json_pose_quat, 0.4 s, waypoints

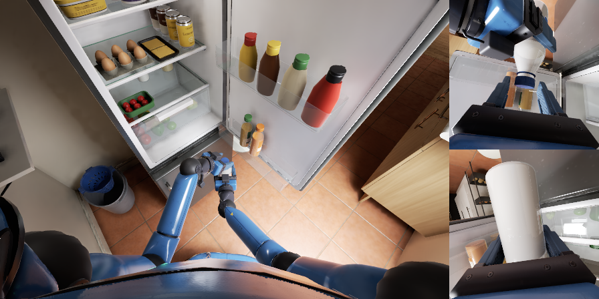R 560 40 -15, 97 12 -21, -12 99 0, 72. L 544 37 80, 58 -49 -65, 64 77 -1, 56. Camera 102 6 801, 57 4 -82, 7 -100 0
{"right": {"position": [0.560, 0.040, -0.015], "rotation": [0.628, -0.047, 0.776, 0.039], "gripper": 0.072}, "left": {"position": [0.544, 0.037, 0.080], "rotation": [0.394, 0.307, 0.854, -0.146], "gripper": 0.056}}

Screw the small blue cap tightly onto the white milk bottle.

{"right": {"position": [0.560, 0.040, -0.014], "gripper": 0.062}, "left": {"position": [0.545, 0.038, 0.077], "rotation": [0.248, 0.076, 0.965, -0.024]}}
